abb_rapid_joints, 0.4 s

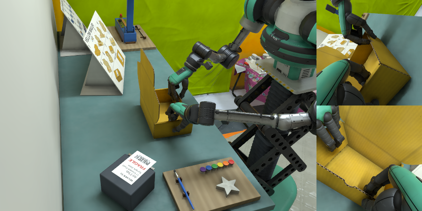R joints 20 14 -32 114 5 -86 38, 474 -54 54, -2 11 -99, 100 1 -2, 0, tips 15 39 124, 24 52 125, 9 51 125, -10 43 56, -22 42 51. L joints 53 43 -60 81 110 -50 -91, 547 101 45, 34 -28 -90, 12 96 -25, 27, tips 15 -27 123, 23 -71 125, 6 -67 125, -10 -40 63, -21 -39 57. Torso joints 284. Base. Camera 866 865 689, -26 -79 -56, -96 29 4
T_ROB_R: MoveAbsJ [20.4,13.7,-31.8,113.6,4.6,-86.3,37.6], vmax, fine, tool0;
T_ROB_R: g_MoveTo 0.0;
T_ROB_R: Set_thumb [15.4,39.4,123.6];
T_ROB_R: Set_index [23.7,52.0,125.2];
T_ROB_R: Set_middle [8.8,51.3,125.4];
T_ROB_R: Set_ring [-9.7,43.2,55.7];
T_ROB_R: Set_little [-22.1,42.2,51.1];
T_ROB_L: MoveAbsJ [52.9,43.1,-59.7,81.1,109.7,-50.5,-91.2], vmax, fine, tool0;
T_ROB_L: g_MoveTo 27.2;
T_ROB_L: Set_thumb [15.4,-27.2,123.3];
T_ROB_L: Set_index [23.3,-71.4,124.8];
T_ROB_L: Set_middle [5.9,-67.4,124.7];
T_ROB_L: Set_ring [-9.7,-40.2,63.5];
T_ROB_L: Set_little [-21.3,-39.4,57.3];
Set_torso [283.7];
Set_base [0.0,0.0,0.0];

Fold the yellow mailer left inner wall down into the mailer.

T_ROB_R: MoveAbsJ [20.4,13.7,-31.8,113.4,4.7,-86.3,37.5], vmax, fine, tool0;
T_ROB_R: Set_thumb [16.0,65.4,111.6];
T_ROB_R: Set_index [20.8,41.2,120.7];
T_ROB_R: Set_middle [4.7,36.4,116.4];
T_ROB_R: Set_ring [-9.8,43.3,55.4];
T_ROB_R: Set_little [-21.8,42.2,51.2];
T_ROB_L: MoveAbsJ [47.0,37.4,-49.5,67.4,126.5,-63.1,-112.1], vmax, fine, tool0;
T_ROB_L: g_MoveTo 7.8;
T_ROB_L: Set_thumb [15.6,-35.8,121.7];
T_ROB_L: Set_index [23.0,-63.6,123.9];
T_ROB_L: Set_middle [6.0,-60.1,123.3];
T_ROB_L: Set_ring [-9.7,-41.2,62.4];
T_ROB_L: Set_little [-21.3,-39.4,56.3];
